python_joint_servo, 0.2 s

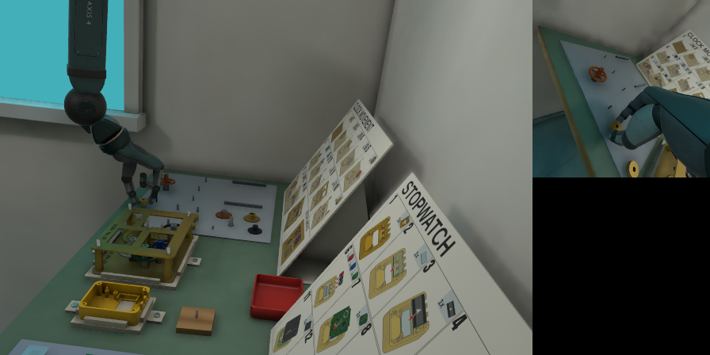R joints 6 64 119 -40 0, 512 -30 827, 0 0 -100, 100 -10 0, 8, tips 15 30 124, 15 62 126, 7 45 63. Torso joints 792. Base. Camera 258 -950 1230, 49 80 -33, 87 -49 10
arm.servo_j([0.100, 1.114, 2.081, -0.697, -0.001])
arm.gripper.move(0.008)
arm.move_thumb(0.015, 0.030, 0.124)
arm.move_index(0.015, 0.062, 0.126)
arm.move_middle(0.007, 0.045, 0.063)
torso.move(0.792)
base.move(0.000, 0.000, 0.000)

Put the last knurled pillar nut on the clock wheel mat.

arm.servo_j([0.100, 1.140, 2.065, -0.711, 0.000])
arm.gripper.move(0.000)
arm.move_thumb(0.016, 0.034, 0.123)
arm.move_index(0.016, 0.058, 0.125)
